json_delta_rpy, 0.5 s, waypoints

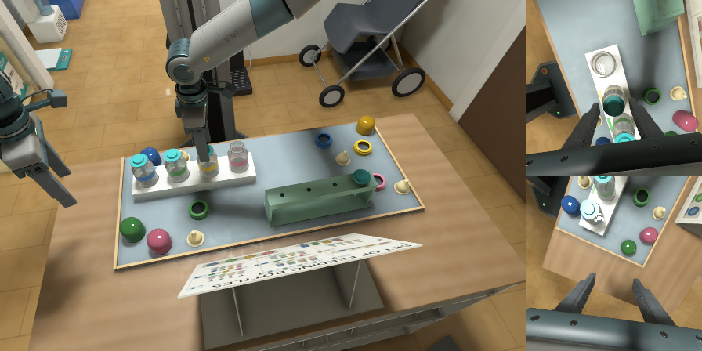R 658 -256 223, 0 0 -100, 93 36 0, 76. L 511 29 144, 0 0 -100, 100 -6 0, 60. Base. Camera 1077 115 764, -59 8 -80, 12 99 1

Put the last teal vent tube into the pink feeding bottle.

{"right": {"position": {"x": 10.7, "y": 49.0, "z": -13.9}, "rotation": {"roll": 0.2, "pitch": 0.1, "yaw": 11.5}}, "left": {"position": {"x": 5.2, "y": 16.7, "z": 23.7}, "rotation": {"roll": -0.1, "pitch": -0.1, "yaw": -0.5}}, "base": {"forward": -0.4, "left": 0.7, "turn_left": 0.0}}
